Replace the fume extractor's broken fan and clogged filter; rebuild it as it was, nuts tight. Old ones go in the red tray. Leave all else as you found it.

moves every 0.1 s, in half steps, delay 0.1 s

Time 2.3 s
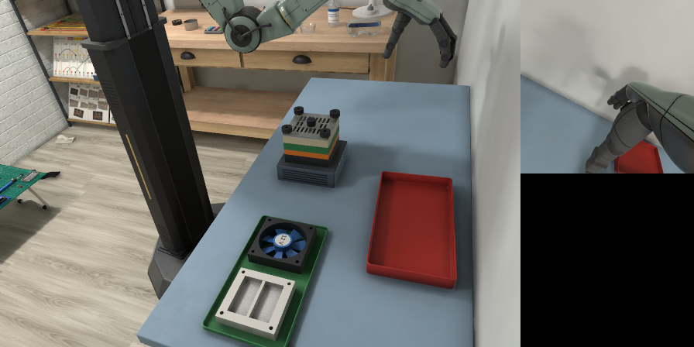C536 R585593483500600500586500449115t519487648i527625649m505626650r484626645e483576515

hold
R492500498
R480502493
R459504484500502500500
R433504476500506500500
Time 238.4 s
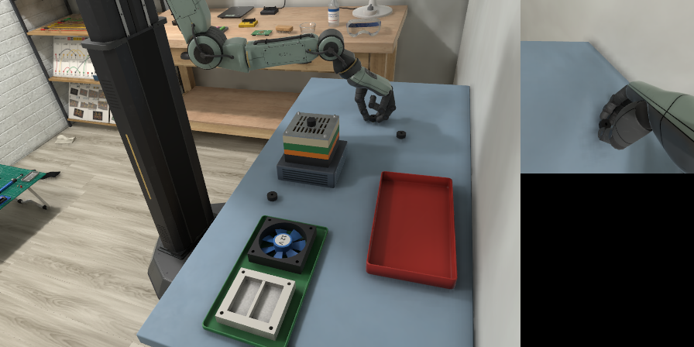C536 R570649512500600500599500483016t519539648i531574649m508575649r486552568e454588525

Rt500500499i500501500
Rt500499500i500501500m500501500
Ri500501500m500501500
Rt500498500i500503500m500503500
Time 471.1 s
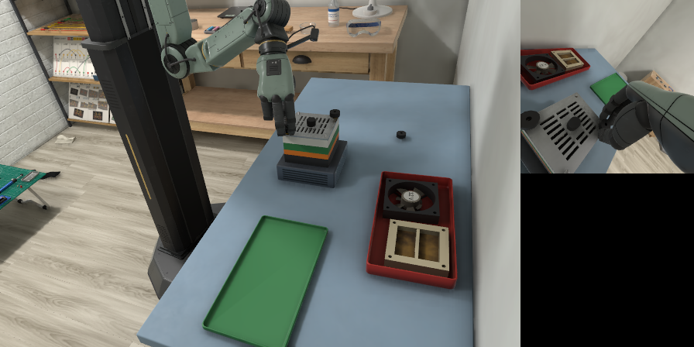C536 R503617455501600500486500401016t519538648i531573650m508574650r486552567e434593528

Rt503512496i499494498
Rt503510497m500497498
R500498500500500500500t503507498i498495499m500498499
hold
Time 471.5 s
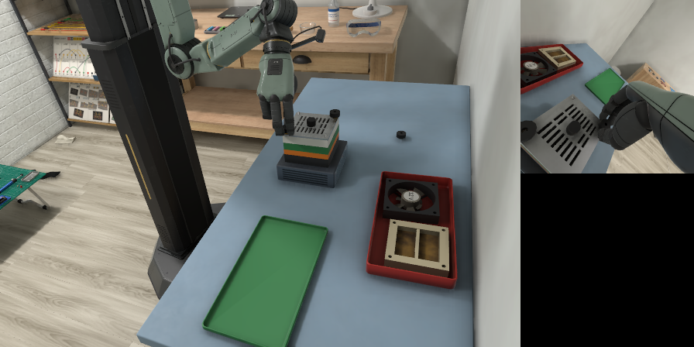C536 R503617455500600500479500402016t519538648i532572650m508574649r486552567e437593526

Rt502510497i498494498m499497499
Ri499494498
Rt502509498
hold
Rt503510498
hold
Rt502506499i499496499m501499500
Rr500499500
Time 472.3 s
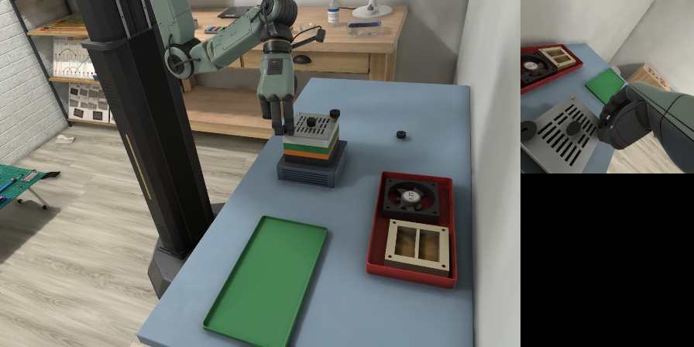C536 R503616455500600500478500402016t519538649i531573650m508574650r486552567e437593526

Rt502505499r500499501
R500498500500490500500t501503499i499498499m500500499
R500498500500470500500t500501500i500499500m499500500r500501500
R500498500500452500500t500499500i500501500
R498498501500438500500m500501500
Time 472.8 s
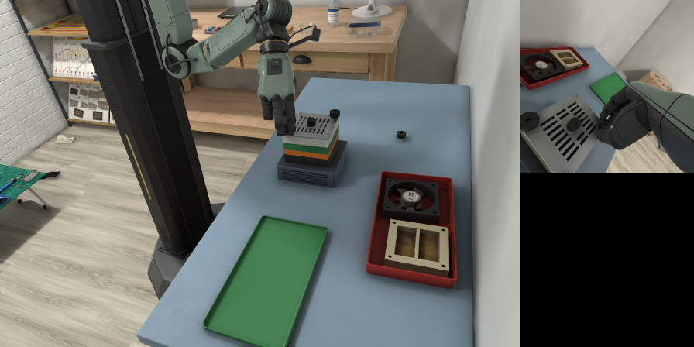C536 R503616455500600501494500400018t520537649i531574651m508574650r486552568e435593527

R498500501500432500500t500499500i500501500
R500500500499432498500i500501500m500502500
R499500498501436497500t499495500i500505500m500505500
R497500499502438499500i500507499r500498505
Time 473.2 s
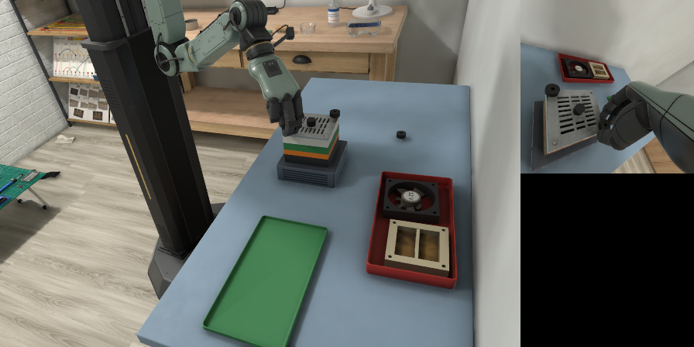C536 R503616455499600500543501410022t520535649i531576651m508576650r487552568e428593532

R498500501500438500500t500497499i500504499r500499506
R500500500499436498500r500499506
R499502498501436497500t500501500r500499506
R497502499502434499500t500503500i499498500m500498500r500498506
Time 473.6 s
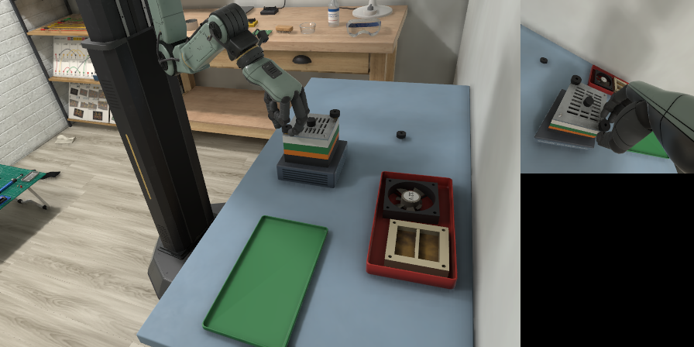C536 R503616455500600500580500440030t519531648i531581650m508580650r487551574e429593533

R499500498500430500500t500504500i499496500m500495500r500498504
R499500498501426502500t500504500i500496500r500499502
R499500498501430502500t500504500i500496500m500495500
R500500500503440501500t500503500i500496500
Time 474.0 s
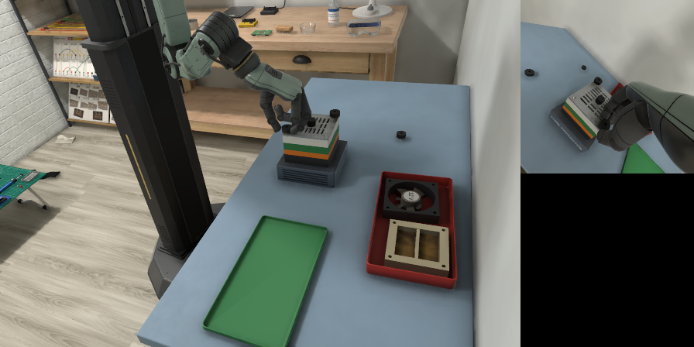C536 R502616454500600499599500490021t520535648i531577650m508576650r487548580e435593524

R500500500503478501500t500501500i500499500m500499500
R500500500503524501500t501513496i499494498m500494497r500500498
R499500503501556502500t502523492i498490496m500490495r500500496
R499500503498570501500t502518494i499492497m500492496
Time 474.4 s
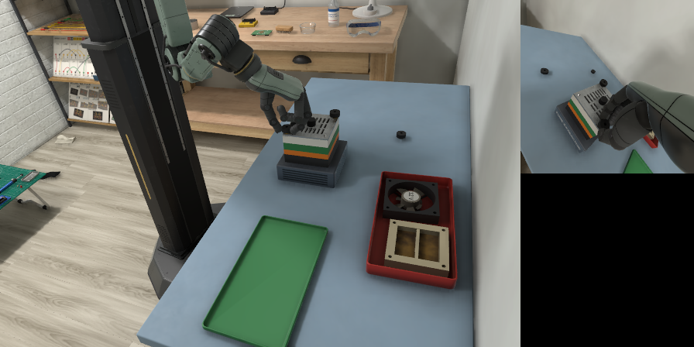C536 R502616454499600501600501494016t520538648i531575650m508573649r487549578e437593520

R501500502497574499500t503518494i499492497r500500496
R501500502499572498500t503520493i498490497m500491496r500500497
R501500502500568500500t504523492i498489497m499490496r500500497
R501500502500564500500r500501497
